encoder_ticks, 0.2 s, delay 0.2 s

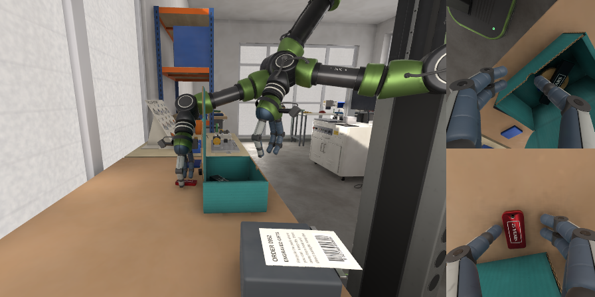R joints 13 26 47 42 -67 90, 615 -279 17, 0 -1 -100, -47 -88 1, 58, tips 0 -38 145, 12 37 147, -12 37 146. L joints -54 10 89 -38 -87 -107, 409 -116 130, 0 0 -100, 93 36 0, 40, tips 0 30 145, 12 -28 146, -12 -28 146. Torso joints 808. Base. Camera 769 383 271, -39 -89 -22, -92 40 1
2199,2344,2579,2523,1284,3071,58,0,-38,145,12,37,147,-12,37,146,1433,2159,3065,1613,1055,827,40,0,30,145,12,-28,146,-12,-28,146,808,0,0,2048

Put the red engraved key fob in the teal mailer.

2198,2347,2570,2522,1289,3069,47,0,-33,145,12,32,147,-12,32,146,1535,2183,3079,1668,1059,706,35,0,28,145,12,-27,146,-12,-26,146,808,0,0,2048
